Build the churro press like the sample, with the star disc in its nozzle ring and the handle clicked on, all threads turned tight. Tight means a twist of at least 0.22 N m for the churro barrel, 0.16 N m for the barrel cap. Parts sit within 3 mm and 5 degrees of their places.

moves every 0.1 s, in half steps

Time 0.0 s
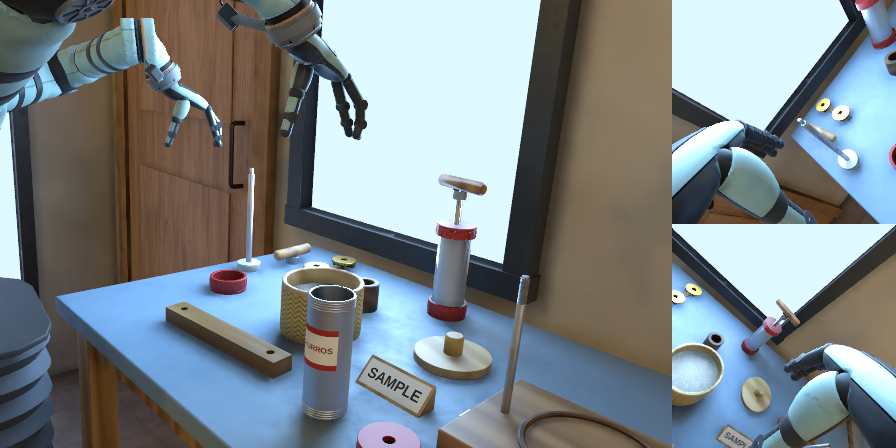C514 R496515427500600500581500558081t513490603i518589604m503590605e454482343 L434532523500600500419500442080t513510603i518411604m503410605e356504554

R497496499 L497498499
R498504501e511516503 L498504501e498496501
R499522503e526550505 L500522500e496494500
R501538502498500501500e531574505 L501538502e497500502
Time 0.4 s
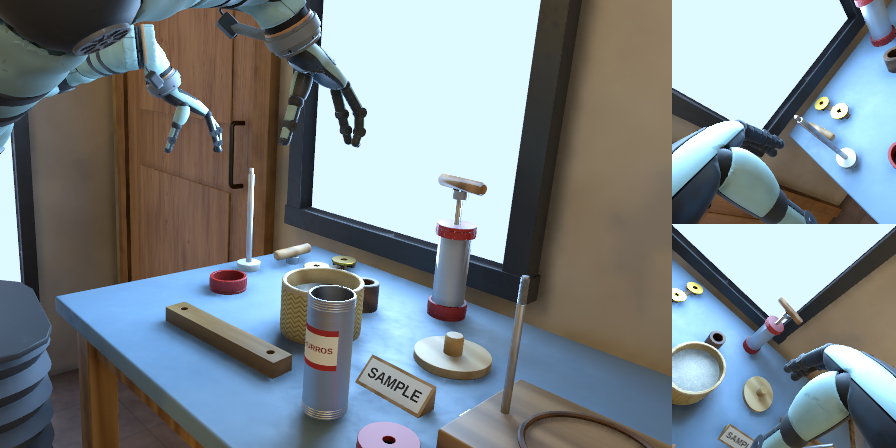C514 R496518427500600500581500558081t513490603i518589604m503590605e456487343 L434536524500600500419500442080t513510603i518411604m503410605e355503554

R502544499e529584506 L501544502498500501500e498512504
R500538500e526584505 L498536501e500520504
R494522499502500499500e522568505 L494520499e499514503
R491500496e515542502 L492502495502500499500e497498499
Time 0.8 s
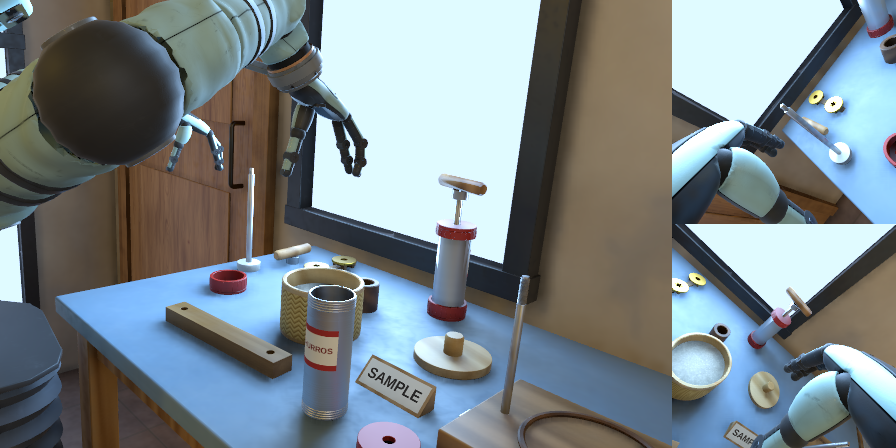C514 R496527427499600500582501558081t513490603i518589604m503590605e462504344 L434544524499600500419499442080t513510603i518411604m503410605e354506555

Re508514502 Le498492497
L493494497
hold
hold
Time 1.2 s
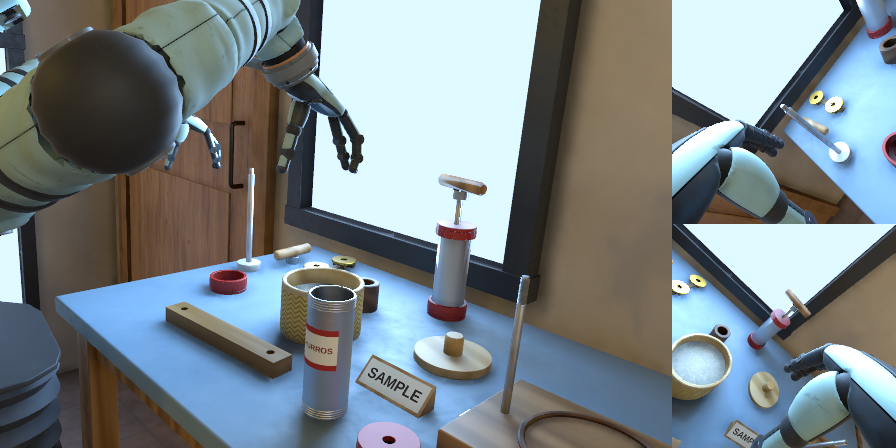C514 R495525427500600500581500558081t513490603i518589604m503590605e462506344 L433543523500600500419500442080t513510603i518411604m503410605e354505554

B500500501
B500499510
R496496498 B501497526
B502496540
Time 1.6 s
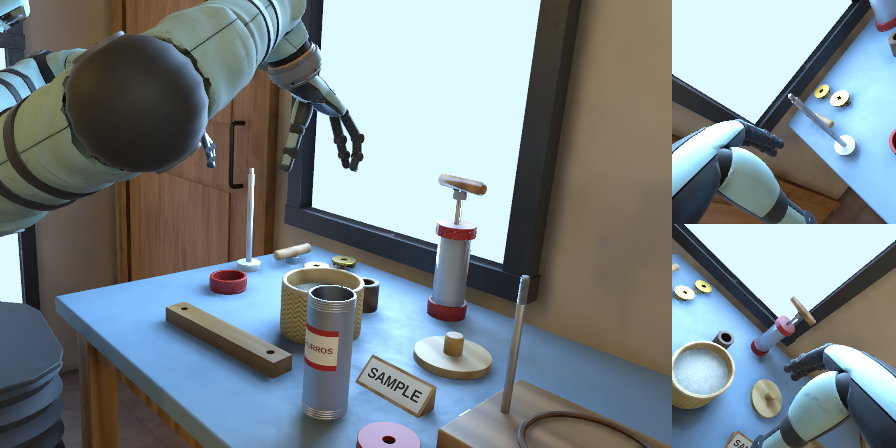C514 R496525433500600500578500562081t513490603i518589604m503590605e465506347 L429543527500600500422500437080t513510603i518411604m503410605e350505554

B502496544
B501496537
B500498521
hold
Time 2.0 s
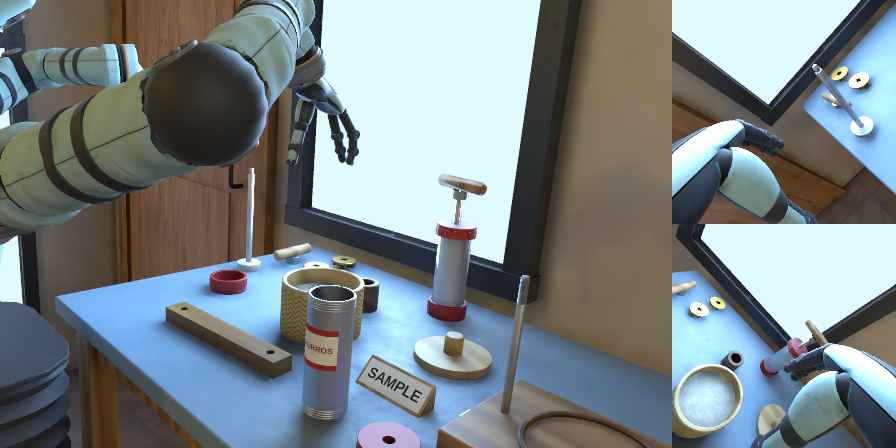C514 R496526446499600500572501569081t513490603i518589604m503590605e474506359 L420543533500600500428500431080t513510603i518411604m503410605e337505551

hold
hold
hold
hold
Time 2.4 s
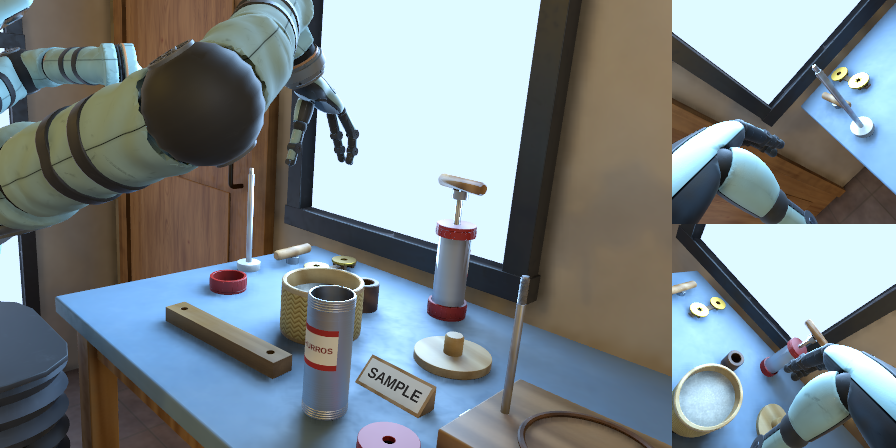C514 R495526445500600500572500569081t513490603i518589604m503590605e474506359 L420543532500600500428500431080t513510603i518411604m503410605e337505551

R497496502501500502500
R493496507505500504500
R485494518511500510500
R477494531516500518500
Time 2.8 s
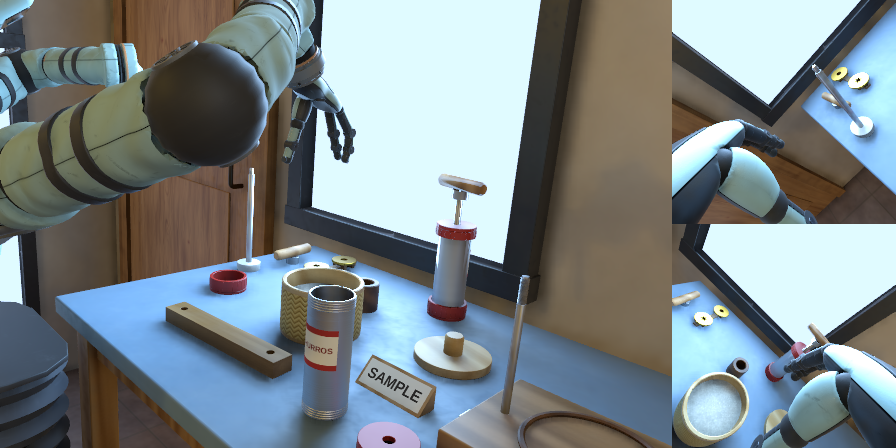C514 R493525448494600505572501569081t513490603i518589604m503590605e474506359 L420543532500600500428500431080t513510603i518411604m503410605e337505551

R471492544521502527500
R463486555526502535500
R455476565533504546500e513498525
R449466574537508557500e513496529
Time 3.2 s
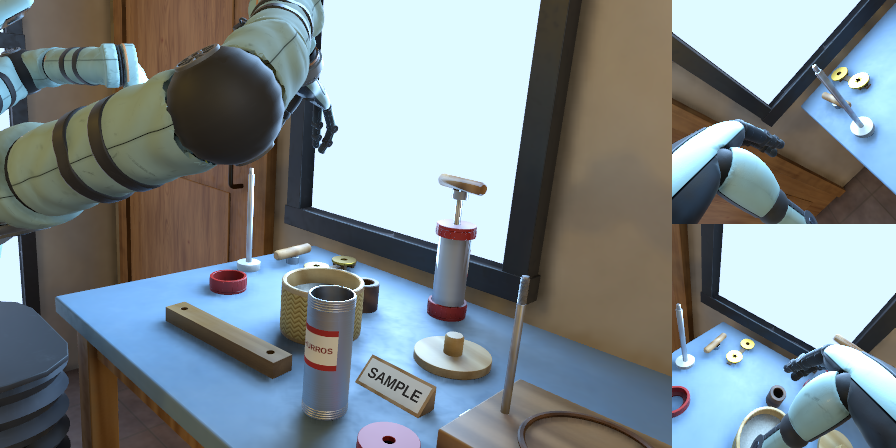C514 R484521462465590526573509568081t513490603i518589604m503590605e477506364 L421543532499600500428500431080t513510603i518411604m503410605e337505551

R445452578541510567500e515500533
R442438582542514580500e517502536
R448420584543518593500e519504542 L497496499
R460402583541520606500e518504545
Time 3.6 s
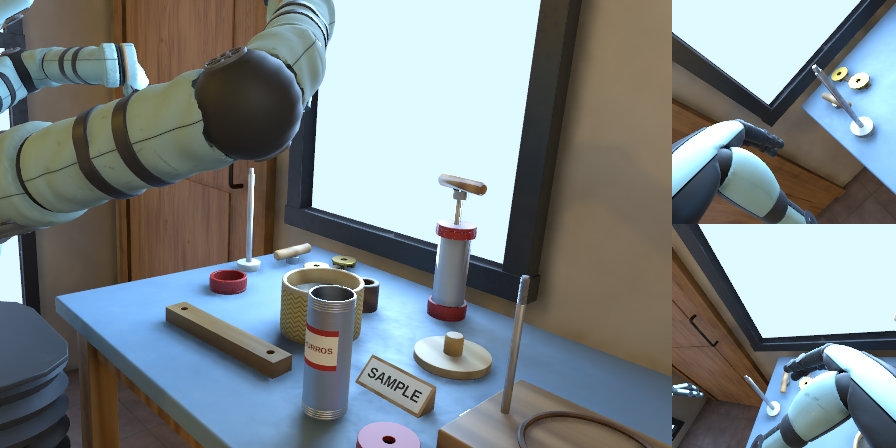C514 R472505481426541554567534566081t513490603i518589604m503590605e480506371 L420543532499600500428500431080t513510603i518411604m503410605e337505551

R478390579539522617500e519506550
R503382573534524629500e517508546
R526386569529524639500e517510555
R545400566522518651500e518516560
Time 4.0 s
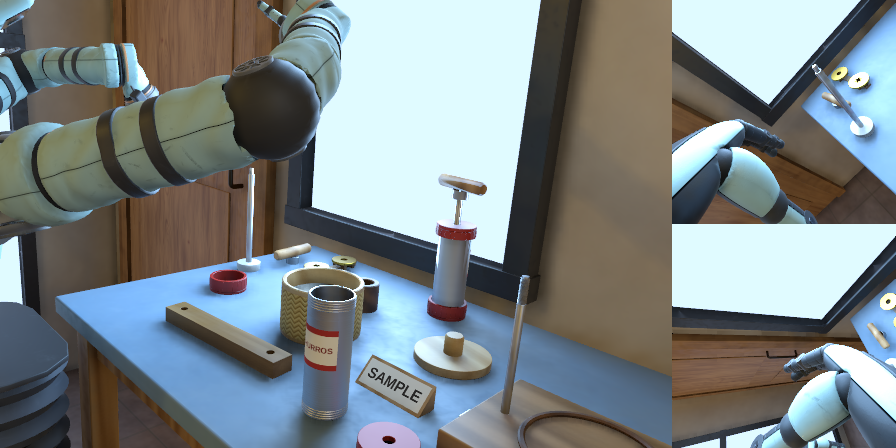C514 R473481496434465566533565568081t513490603i518589604m503590605e484507382 L420543532499600500428500431080t513510603i518411604m503410605e337505551

R561424566516514659500e516518565
R577458565509510664500e515524571
R589494565505508668500
R590534567499508670500
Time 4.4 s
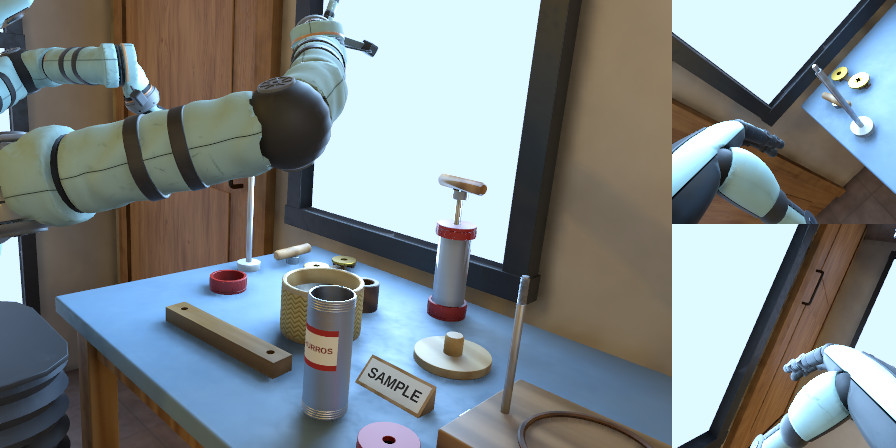C514 R495471513529430565449546573081t513490603i518589604m503590605e487511396 L420543532499600500428500431080t513510603i518411604m503410605e337505551

R579554564497508668500
R556540553501510662500e496508570
R527510540502514653500e486482569
R502500529501518643500e479462565
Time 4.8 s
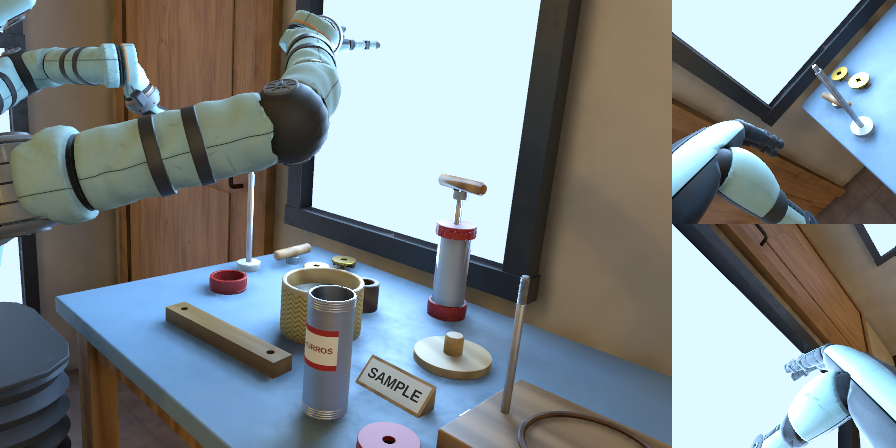C514 R508481524580503560443472578081t513490603i518589604m503590605e486511409 L420543532499600500428500431080t513510603i518411604m503410605e337505551

R495510510496526627500
R495522491490532607500
R494526478488536592500
R489534474486536581500
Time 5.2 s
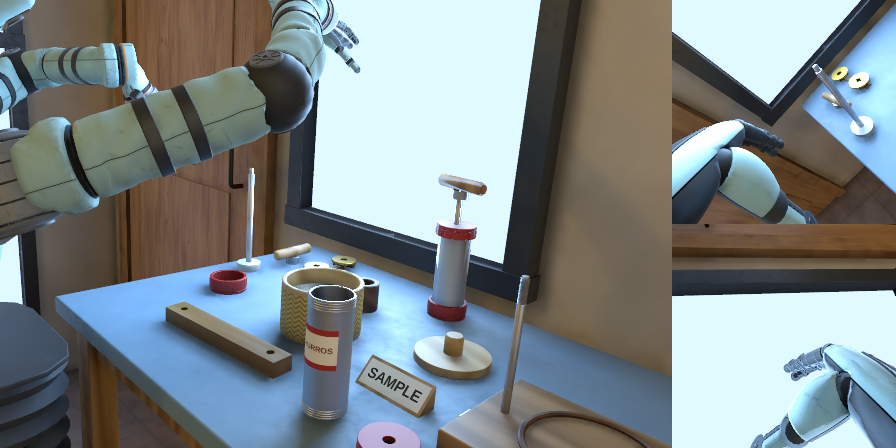C514 R506489522564566539496452588081t513490603i518589604m503590605e481504418 L420543532500600500428500431080t513510603i518411604m503410605e337505551

R484554477483534576500
R480574479480534575500
R477582481477532570500e492508529
R475576482477530559500e493510530
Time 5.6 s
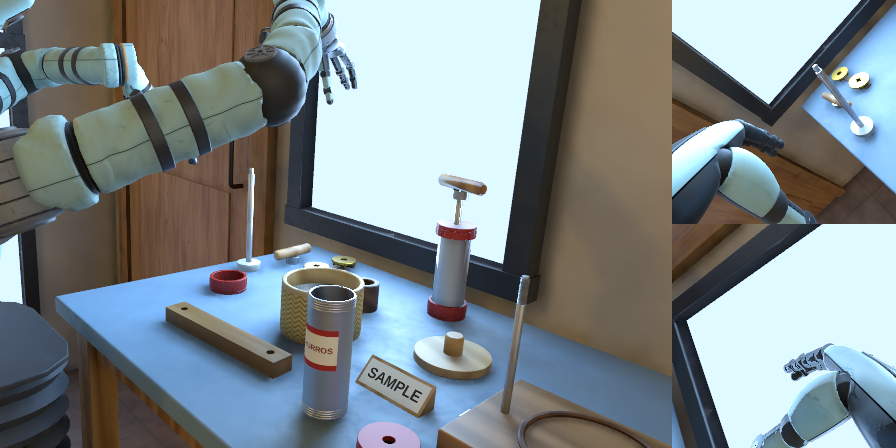C514 R501506517526596515539476589081t513490603i518589604m503590605e479502423 L420543533500600500428500431080t513510603i518411604m503410605e337505551

R476562484480526548500e492508526
R479546485483522537500e494512520
R484530486488516526500
R489516490492510517500
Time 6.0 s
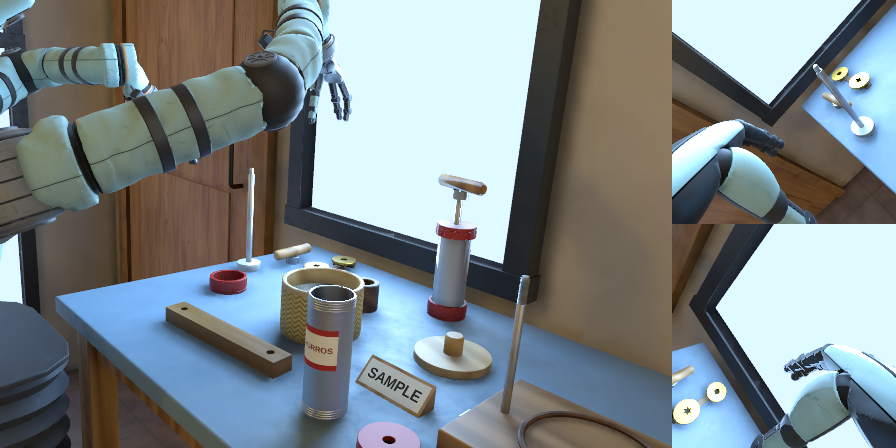C514 R496516514502600502555498583081t513490603i518589604m503590605e478504426 L420543533500600500428500431080t513510603i518411604m503410605e337505551

R493508493495506508500
hold
hold
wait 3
R495494496
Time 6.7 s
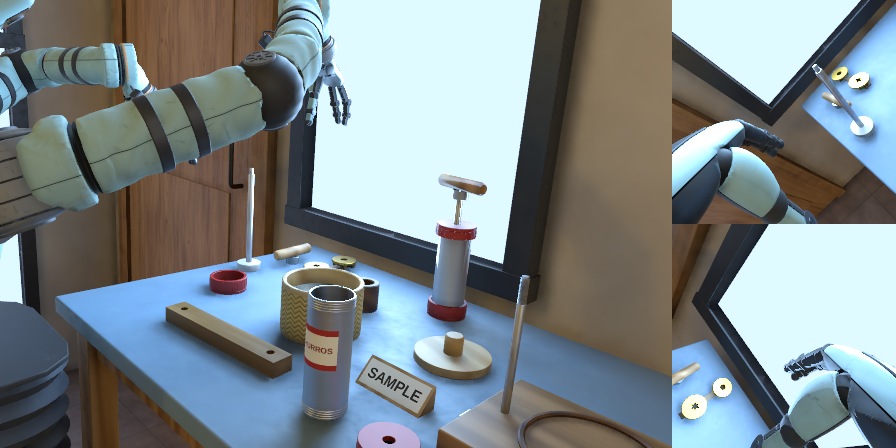C514 R496517513500600500557500582081t513490603i518589604m503590605e478504427 L420543532500600500428500431080t513510603i518411604m503410605e337505551

hold
hold
hold
R499526506500492500500t500504501i500497501m500496500
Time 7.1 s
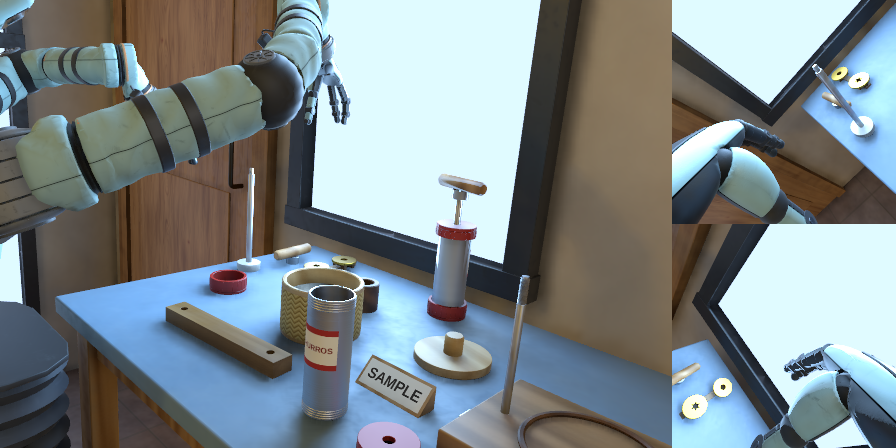C514 R496517514500600500556500583081t513490603i518589604m503590605e478503426 L420543532500600500428500431080t513510603i518411604m503410605e337505551

R499556514500482500500t500509501i500491501m500490500
R500586523500472500500t500504501i500496501m500499500
R500608531500466500500t500517503i500489502m500494501
R499618533501464502500t500504500i500497500m500496500
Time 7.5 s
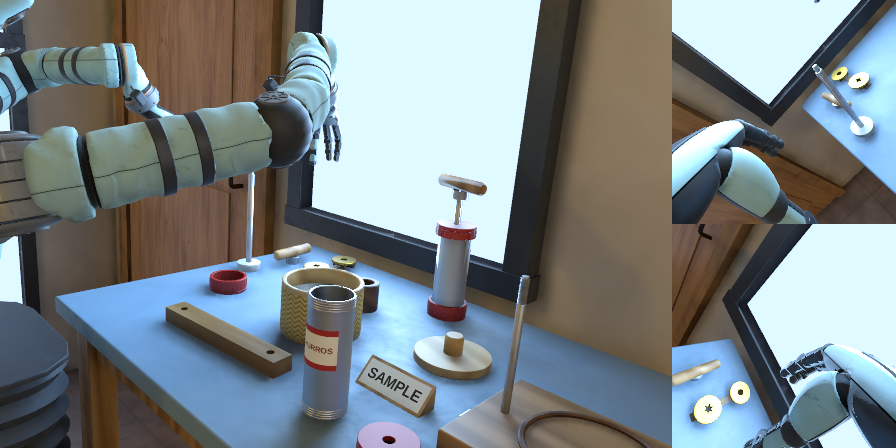C514 R496538520500600500536500593066t513502606i518579607m503583606e481515428 L420543532500600500428500431080t513510603i518411604m503410605e337505551

R498622534501464502500
R499622533500466500500t500496498m500498499
R498622532502470499500t500505500i500496500m500496500
R497618525502474499500t501522499i500485500m500491499
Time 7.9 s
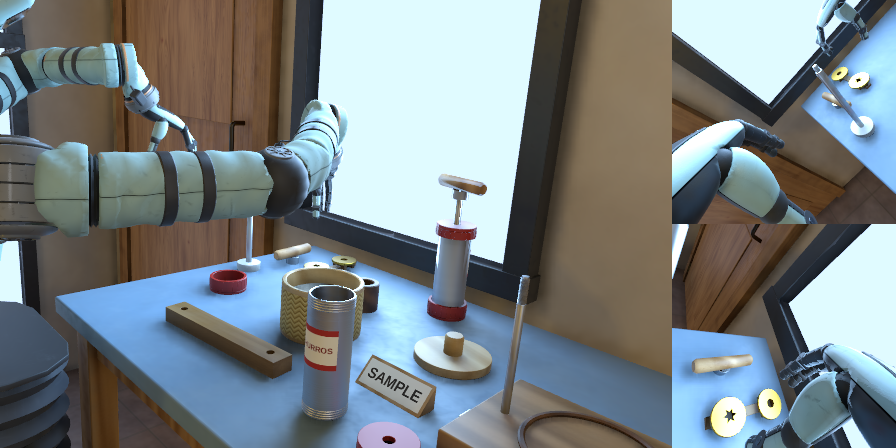C514 R496566527500600500513500599060t513504605i518576606m504577605e481533433 L420543532500600500428500431080t513510603i518411604m503410605e337505551

R497606518500480500500t500498500i500501500m500501500
R497580511500486500500i500506499m500503500
R499552506502490499500t499488499
R497524499
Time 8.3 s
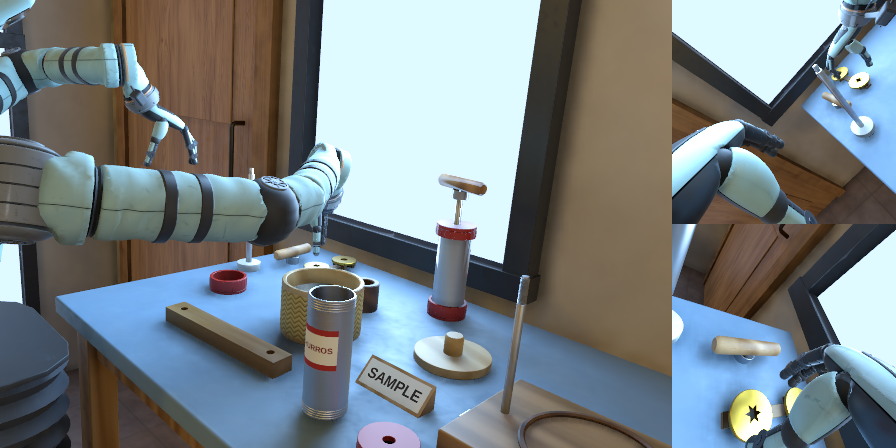C514 R496582530500600500502500600064t513501605i518578605m504578605e478543436 L420543533500600500428500431080t513510603i518411604m503410605e337505551

R498504497
hold
hold
R499516498
R499536498
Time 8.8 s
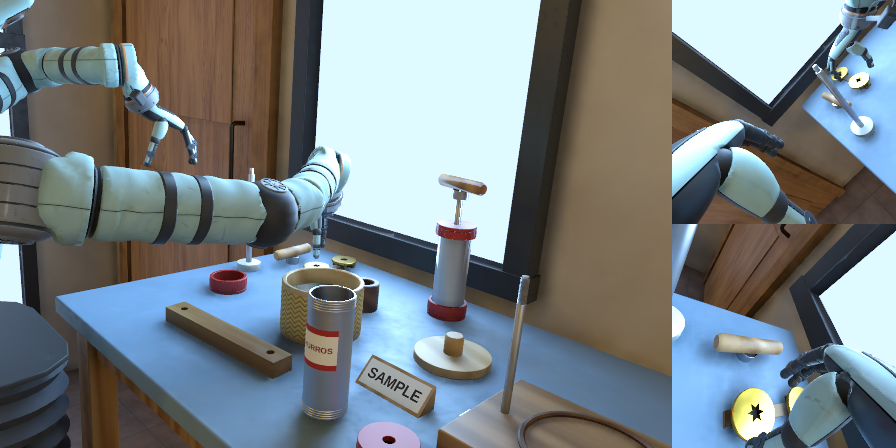C514 R496584530500600500502500600066t513500604i518579605m504578605e477545436 L420543532500600500428500431080t513510603i518411604m503410605e337505551

R499542498
R498536497
R498520497
hold
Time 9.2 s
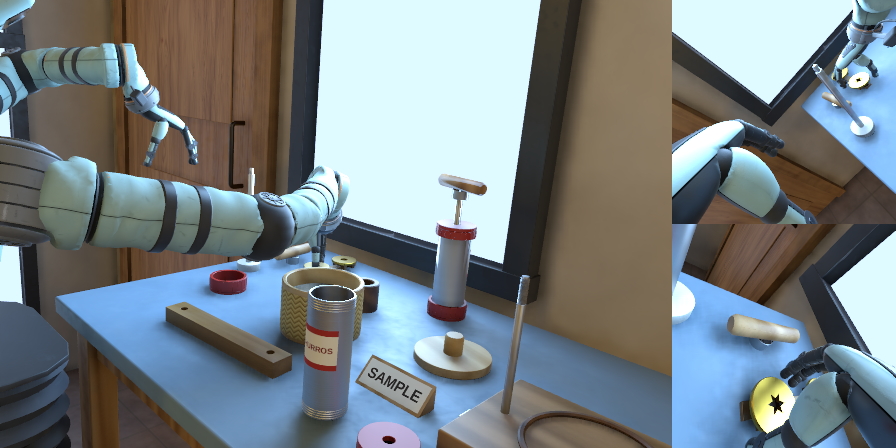C514 R496592530500600500502500600066t513500604i518579605m504578605e476549437 L420543533500600500428500431080t513510603i518411604m503410605e337505551

hold
R498496497
Rt500504500i500496500m500497500
R500498496t500506500i500494500m500491500
Rt500506500i500494500m500495500
